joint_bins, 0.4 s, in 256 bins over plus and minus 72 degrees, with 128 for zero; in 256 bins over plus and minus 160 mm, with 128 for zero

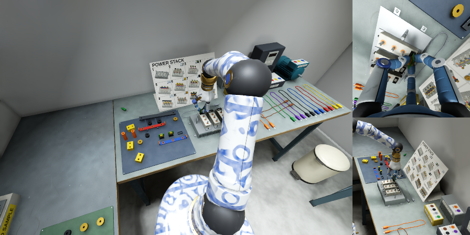R joints 24 33 13 90 -8 60 -13, 539 -123 101, -3 1 -100, 100 8 -3, 10, tips 0 -10 144, 12 7 145, -12 8 145. Torso joints 523. Base. Camera 15 136 690, 64 -13 -76, -20 -98 0

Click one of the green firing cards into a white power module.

128 126 128 127 129 131 128 0 128 128 128 128 128 128 128 128 128 128 128 128 128
